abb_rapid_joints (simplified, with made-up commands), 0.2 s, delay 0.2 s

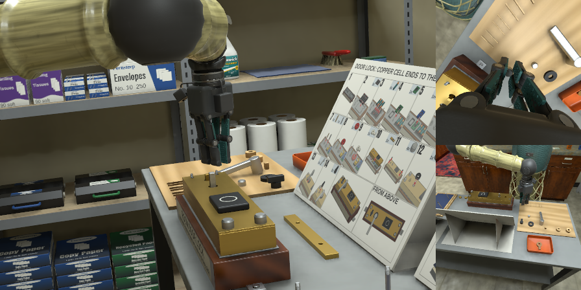R joints 94 29 82 111 -89 -83 -43, 652 23 94, 0 1 -100, 83 55 1, 13. Torso joints 651. Camera 509 -1206 381, 12 97 -21, 99 -14 -8
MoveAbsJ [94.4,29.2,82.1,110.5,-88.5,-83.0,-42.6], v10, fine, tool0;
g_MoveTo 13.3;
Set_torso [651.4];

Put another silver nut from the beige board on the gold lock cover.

MoveAbsJ [96.5,34.5,83.8,113.5,-86.1,-85.4,-90.2], v150, fine, tool0;
g_MoveTo 9.3;
Set_torso [647.8];
